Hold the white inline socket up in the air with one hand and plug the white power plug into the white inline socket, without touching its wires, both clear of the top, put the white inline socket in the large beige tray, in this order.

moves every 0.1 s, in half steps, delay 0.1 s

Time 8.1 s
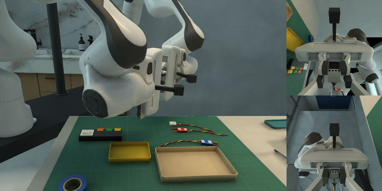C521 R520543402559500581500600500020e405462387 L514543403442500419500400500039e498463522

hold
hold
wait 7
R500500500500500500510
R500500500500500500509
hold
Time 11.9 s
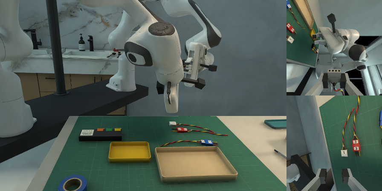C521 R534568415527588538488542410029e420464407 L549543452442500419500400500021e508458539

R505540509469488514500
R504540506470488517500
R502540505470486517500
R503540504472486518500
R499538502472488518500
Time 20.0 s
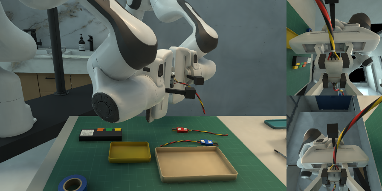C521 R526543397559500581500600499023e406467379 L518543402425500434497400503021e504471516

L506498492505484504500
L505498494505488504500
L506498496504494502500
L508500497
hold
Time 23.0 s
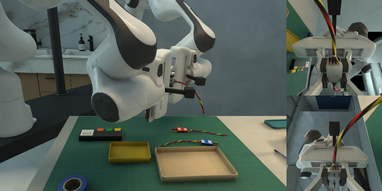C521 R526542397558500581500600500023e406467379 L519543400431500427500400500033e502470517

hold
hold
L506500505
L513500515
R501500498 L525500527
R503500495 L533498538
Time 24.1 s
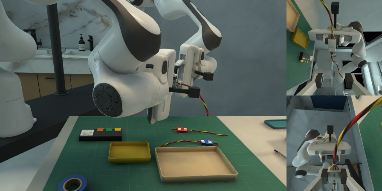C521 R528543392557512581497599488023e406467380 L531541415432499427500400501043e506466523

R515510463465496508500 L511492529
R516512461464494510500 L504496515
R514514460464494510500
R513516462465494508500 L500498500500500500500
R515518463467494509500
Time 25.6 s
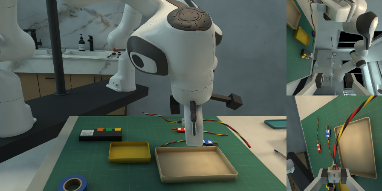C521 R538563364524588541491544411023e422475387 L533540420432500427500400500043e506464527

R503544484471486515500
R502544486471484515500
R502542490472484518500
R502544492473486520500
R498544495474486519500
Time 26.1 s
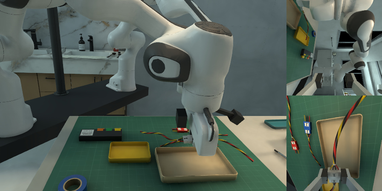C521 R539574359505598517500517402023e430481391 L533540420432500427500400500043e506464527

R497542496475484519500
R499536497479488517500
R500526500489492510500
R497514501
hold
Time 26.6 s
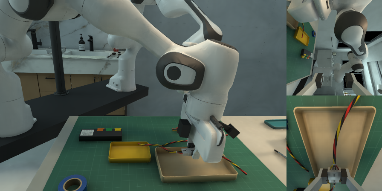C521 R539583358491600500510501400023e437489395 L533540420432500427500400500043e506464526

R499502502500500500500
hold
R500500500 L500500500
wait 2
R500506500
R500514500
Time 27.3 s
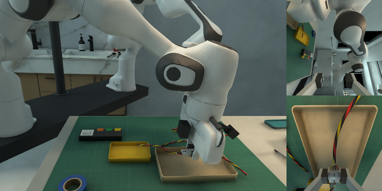C521 R539584358491600500510501400023e437489395 L533540421432500427500400501043e506464527

R500522500
R500526500
R500528500
R500526500
R500518500
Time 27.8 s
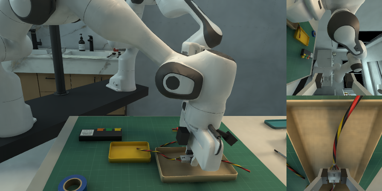C521 R539589358490600500510501400023e439492395 L533540421432500427500400500043e506464527

R502510501
R500506500
R500504500
hold
hold
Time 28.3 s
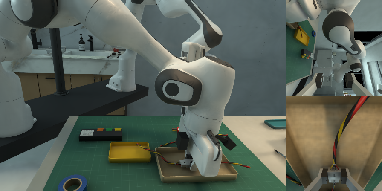C521 R539592358491600500510501400023e439493394 L533540421432500427500400501043e506464527

R500500500500500500510
hold
hold
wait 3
R500496500
R499484502
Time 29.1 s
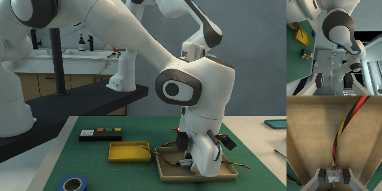C521 R539592358491600500510501400033e439493394 L533540421432500427500400501043e506464527

R497466501
R492440503
R484418506
R473408511
R460412514
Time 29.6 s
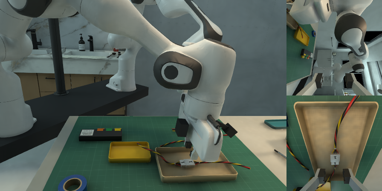C521 R537580359491600500510500400033e435485396 L533540421432500427500400500043e506464527

R448424517
R442438519
R454460518
R471478511
R487492505
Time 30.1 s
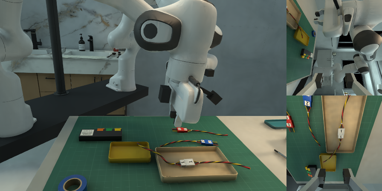C521 R524561364491600499510500400033e422467401 L533540421432500427500400501043e506464527

hold
R499502502
hold
hold
hold
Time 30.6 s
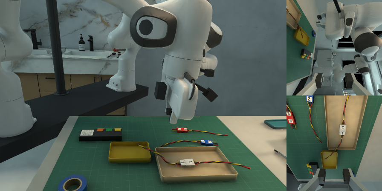C521 R522560365491600500510501400033e421466401 L533540421432500427500400501043e506464527

R500500500
hold
hold
hold
hold
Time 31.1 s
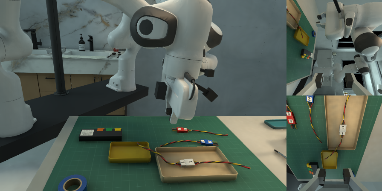C521 R522560365491600500510501400033e421466401 L533540421432500427500400501043e506464527

hold
hold
hold
hold
hold
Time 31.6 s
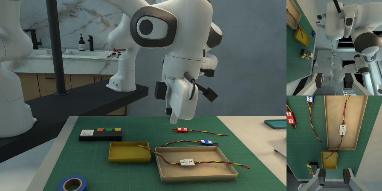C521 R522560365491600500510501400033e421466401 L533540421432500427500400501043e506464527

done
